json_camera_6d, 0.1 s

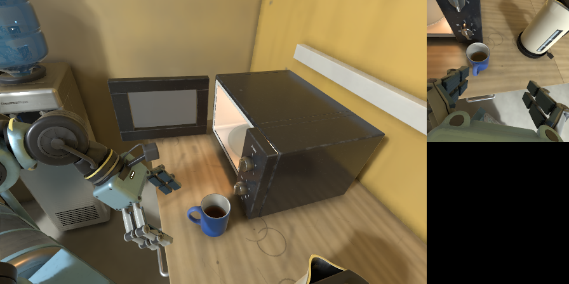R -94 154 473, 57 65 51, -1 62 -78, 120. Camera 590, 6 -78 -63
{"arm": {"position": [-0.094, 0.154, 0.473], "rotation": [0.823, -0.439, -0.360, -0.010, 0.623, -0.783], "gripper": 0.120}}

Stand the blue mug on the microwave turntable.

{"arm": {"position": [-0.080, 0.161, 0.515], "rotation": [0.726, -0.574, -0.380, 0.094, 0.630, -0.771], "gripper": 0.120}}
